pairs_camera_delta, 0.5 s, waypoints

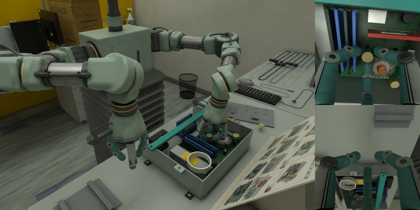R -71 140 549, 2 86 51, -26 -49 83, 32, tips 0 -24 147, 21 12 147, -21 12 147. L 207 119 813, -5 82 57, 19 -55 81, 29, tips 0 23 146, 19 -11 146, -20 -11 146. Base. Camera 587, -2 -86 -51

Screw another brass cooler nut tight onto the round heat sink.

R: position x=+0 y=+0 z=+0 grip=-1 thumb thumb_x=+0 thumb_y=+0 thumb_z=+0 index index_x=+0 index_y=+0 index_z=+0 middle middle_x=+0 middle_y=+0 middle_z=+0 | L: position x=+0 y=+0 z=+0 rotation rx=+0.0 ry=+0.1 rz=+0.0 grip=-23 thumb thumb_x=+0 thumb_y=-10 thumb_z=-2 index index_x=-12 index_y=+7 index_z=-4 middle middle_x=+12 middle_y=+7 middle_z=-4 | base forward=+0 left=+0 turn_left=+0.0
